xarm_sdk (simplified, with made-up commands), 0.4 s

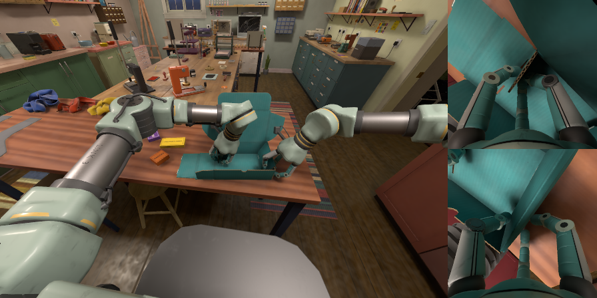R 487 -113 31, 2 41 -91, 13 -90 -41, 33, tips 0 -29 147, 20 13 145, -14 14 145. L 522 90 17, 11 31 -94, 98 -18 5, 0, tips 0 4 146, 12 -3 147, -6 -4 145. Base. Camera 104 10 466, 73 11 -68, 14 -99 0
right.set_servo_cartesian([487.5, -113.1, 31.1, -156.0, -4.1, 6.6])
right.set_gripper_position(197)
right.move_thumb(0.0, -29.4, 146.8)
right.move_index(19.9, 13.2, 145.4)
right.move_middle(-14.2, 14.4, 145.2)
left.set_servo_cartesian([522.1, 90.0, 17.1, 177.0, -19.0, 80.3])
left.set_gripper_position(0)
left.move_thumb(0.0, 3.5, 145.5)
left.move_index(11.7, -3.4, 146.7)
left.move_middle(-5.6, -3.7, 145.1)
base.move(0.0, 0.0, 0.0)

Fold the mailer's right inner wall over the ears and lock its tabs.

right.set_servo_cartesian([488.4, -111.5, 31.3, -157.9, -3.9, 6.8])
right.set_gripper_position(264)
right.move_thumb(0.0, -29.7, 146.9)
right.move_index(26.0, 14.7, 146.6)
right.move_middle(-26.1, 14.4, 146.7)
left.set_servo_cartesian([521.4, 92.1, 5.0, 178.6, -19.4, 79.3])
left.set_gripper_position(196)
left.move_thumb(0.0, -20.2, 128.8)
left.move_index(-22.5, 13.3, 119.9)
left.move_middle(22.8, 13.7, 119.6)
base.move(0.0, -0.1, 0.0)
